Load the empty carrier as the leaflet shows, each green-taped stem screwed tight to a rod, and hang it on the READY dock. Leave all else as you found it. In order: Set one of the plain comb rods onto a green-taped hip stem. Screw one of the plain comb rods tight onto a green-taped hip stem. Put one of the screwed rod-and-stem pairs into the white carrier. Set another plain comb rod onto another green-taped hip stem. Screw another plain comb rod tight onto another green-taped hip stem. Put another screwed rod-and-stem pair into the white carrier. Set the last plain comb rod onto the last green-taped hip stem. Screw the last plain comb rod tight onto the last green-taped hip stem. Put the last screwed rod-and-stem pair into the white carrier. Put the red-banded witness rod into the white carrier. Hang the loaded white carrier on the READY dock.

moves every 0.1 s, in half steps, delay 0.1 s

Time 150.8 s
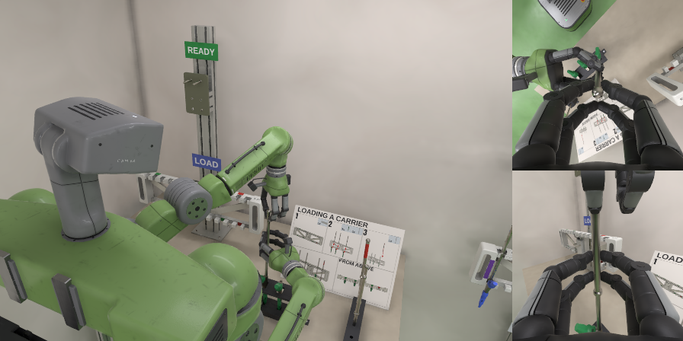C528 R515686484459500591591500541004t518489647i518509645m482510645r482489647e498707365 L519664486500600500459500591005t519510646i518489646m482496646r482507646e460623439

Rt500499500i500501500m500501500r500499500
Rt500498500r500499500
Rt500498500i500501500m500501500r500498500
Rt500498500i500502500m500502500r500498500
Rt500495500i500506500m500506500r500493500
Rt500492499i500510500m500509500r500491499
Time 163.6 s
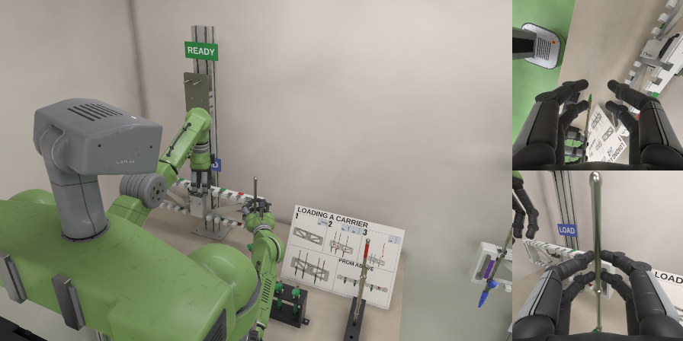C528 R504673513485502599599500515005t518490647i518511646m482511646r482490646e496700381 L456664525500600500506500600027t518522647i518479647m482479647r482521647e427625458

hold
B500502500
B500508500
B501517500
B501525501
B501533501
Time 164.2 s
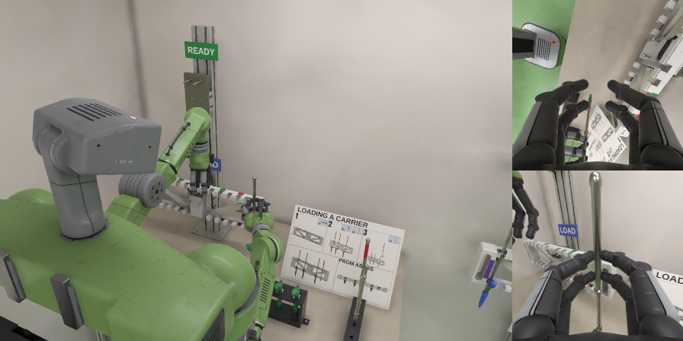C528 R501673515485502599599500515005t518490647i518511646m482511646r482490646e490700384 L454663527499600500506500600027t518522647i518479647m482479647r482521647e421625460

B501540501
B502546501
B502552502
B502556501
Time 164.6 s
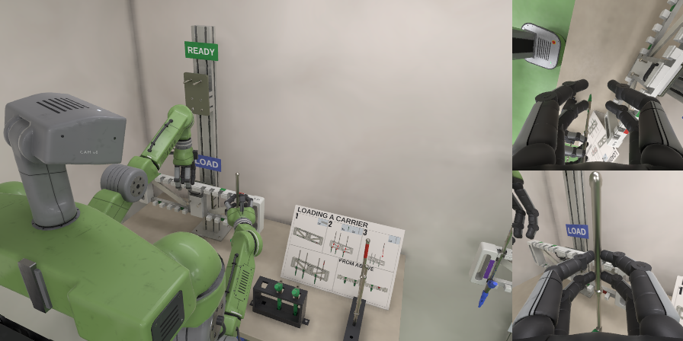C528 R483673523484502599599500516005t518490647i518511646m482511646r482490646e472700392 L435664535500600500505500600027t518522647i518479647m482479647r482521647e403625469

B502559501
B502561502
B502563502
B502564502
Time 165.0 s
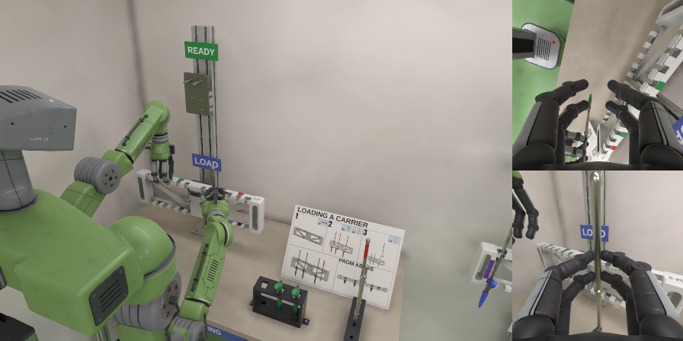C528 R459673534484502599599500516005t518490647i518511646m482511646r482490646e449700403 L412664546500600500505500600027t518522647i518479647m482479647r482521647e379625479

B502561501
B502558502
B502556502
B502551501
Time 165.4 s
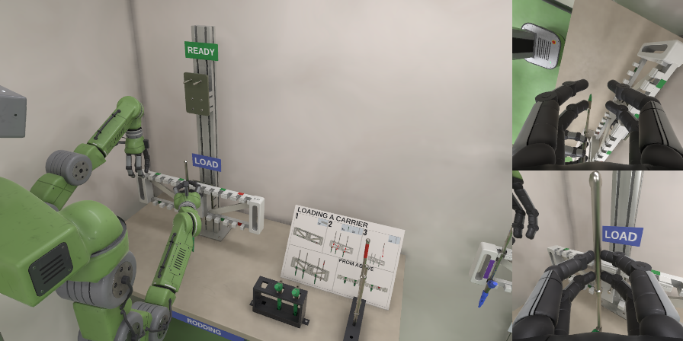C528 R436673544484503599599499516005t518490647i518511646m482511646r482490646e431700412 L389664556500600500504500600027t518522647i518479647m482479647r482521647e361625487

B502545501
B501539501
B501533501
B501525500
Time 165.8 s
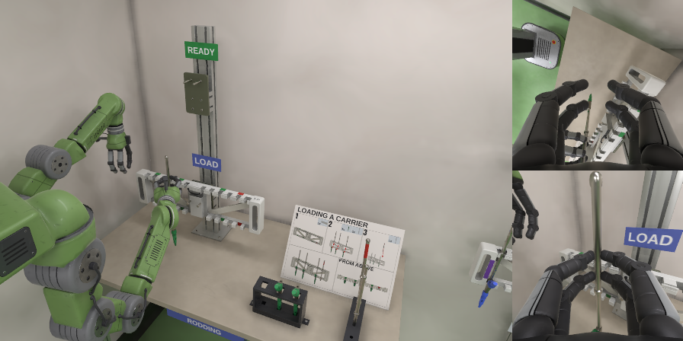C528 R416673553483503599599499517005t518490647i518511646m482511646r482490646e410700421 L369664565500600500504500600027t518522647i518479647m482479647r482521647e340625497

B501517500
B500508500
hold
hold
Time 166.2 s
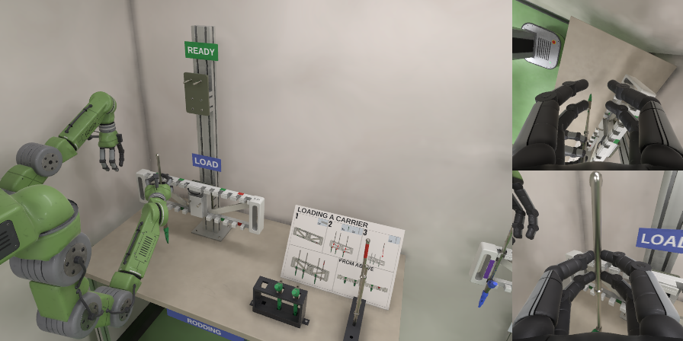C528 R410673556483503599599499517005t518490647i518511646m482511646r482489646e406700423 L363664567500600500504500600027t518522647i518479647m482479647r482521647e336625499

hold
hold
hold
hold
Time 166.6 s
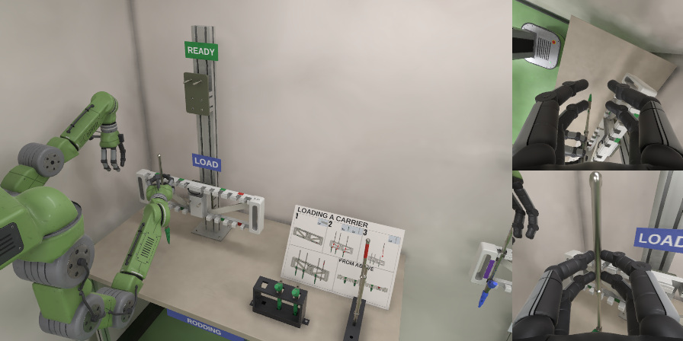C528 R412673555483502599599500517005t518490647i518511646m482511646r482490646e406700423 L365664567500600500504500600027t518522647i518479647m482479647r482521647e336625499

R504498512
R517498527
R527496539
R530498547
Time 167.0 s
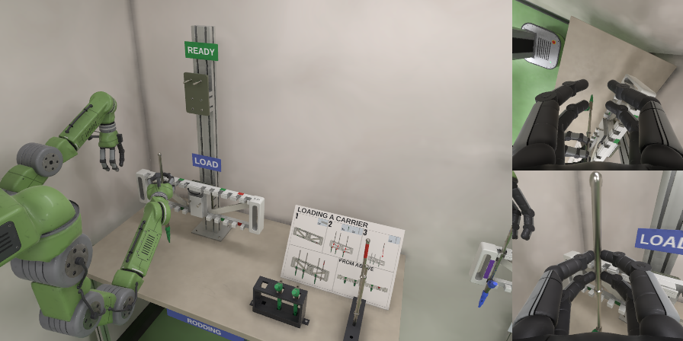C528 R413673560483502599599500517005t518490647i518511646m482511646r482489646e407698429 L364664567500600500504500600027t518522647i518479647m482479647r482521647e336625499

R526496541
R518498529
R508498512
R500496500
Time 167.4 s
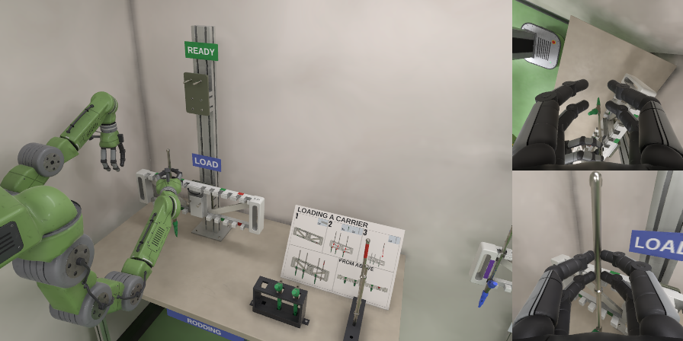C528 R418674568483502599599500517005t518490647i518511646m482511646r482489646e410695435 L364664567500600500504500600027t518522647i518479647m482479647r482521647e336625499

hold
hold
hold
R505498504
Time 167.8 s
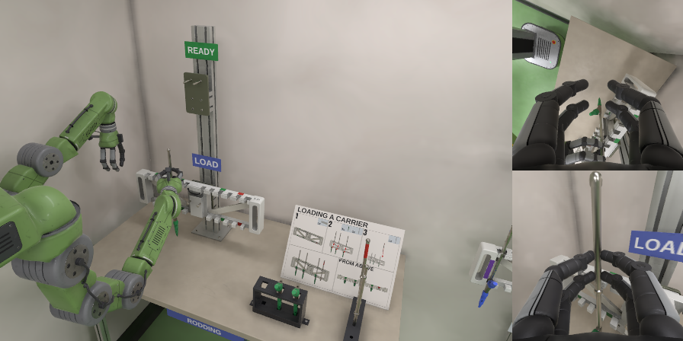C528 R418673568483502599599500517005t518490647i518511646m482511646r482489646e410695435 L364664567500600500504500600027t518522647i518479647m482479647r482521647e336625499

R509498510
R510496513
R510496513502500501500
R509498515
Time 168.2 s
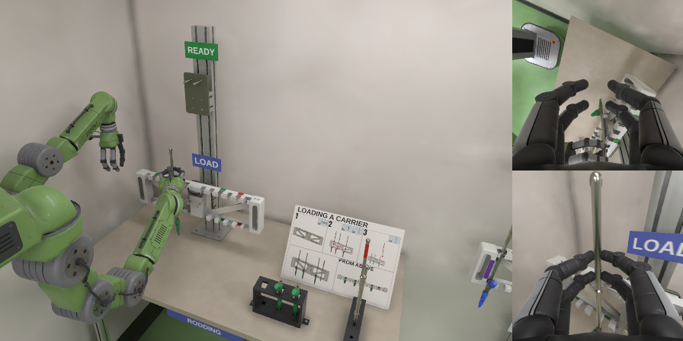C528 R420673571483502599599500517005t518490647i518511646m482511646r482489646e411694438 L364664567500600500504500600027t518522647i518479647m482479647r482521647e336625499

R507496514
R507496514
R507498514
R507498514
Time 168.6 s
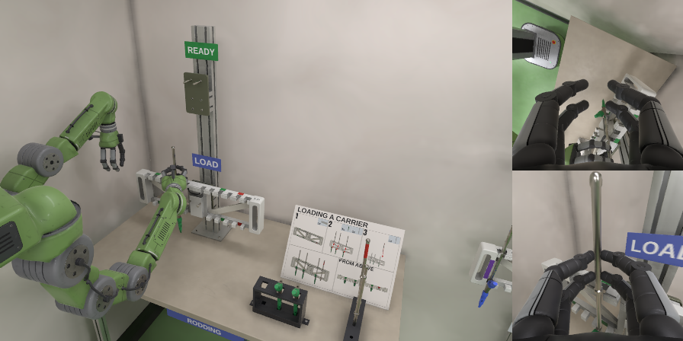C528 R422673575483502599599500517005t518490647i518511646m482511646r482489646e412692441 L364664567500600500504500600027t518522647i518479647m482479647r482521647e336625499

R504496510
R504498506t501514494
R503498503
R502496501
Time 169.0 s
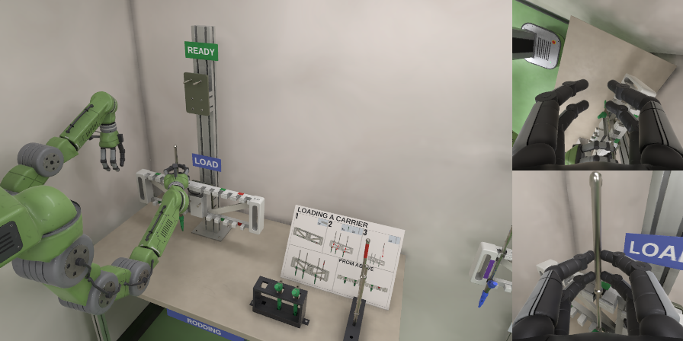C528 R423673577483502599599500517005t518490647i518511646m482511646r482489646e413691443 L364664567500600500504500600027t518522647i518479647m482479647r482521647e336625499

hold
R499500497
R499506497
R499508497
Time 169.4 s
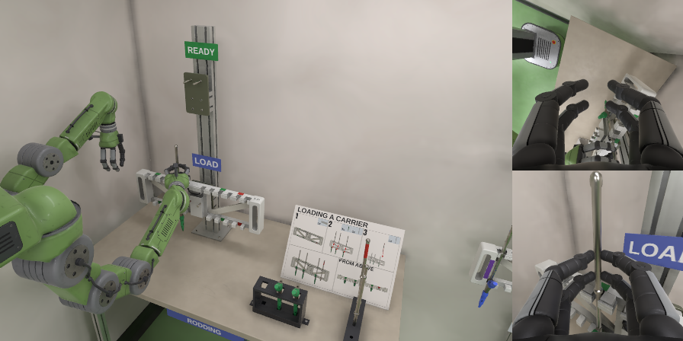C528 R423674578483502599599500517005t519490647i518511646m482511646r482489646e413690443 L364664567500600500504500600027t518522647i518479647m482479647r482521647e336625499

R499506497
R500506496
R500506496
R500504496
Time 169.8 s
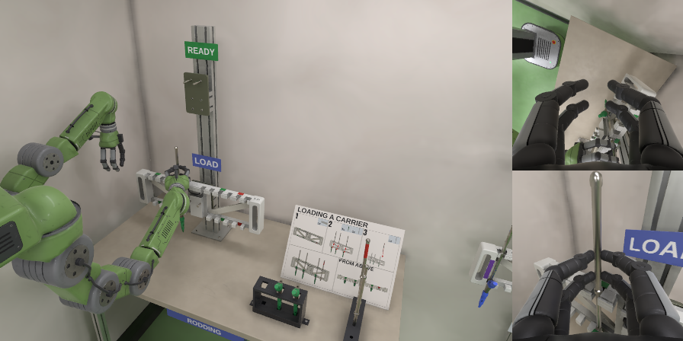C528 R423676578483502599599500517005t519490647i518511646m482511646r482489646e413691443 L364664567500600500504500600027t518522647i518479647m482479647r482521647e336625499

hold
hold
hold
Rt500507497i500489496m500490496r500509497
Rt500499500i500499500m500499500r500501500
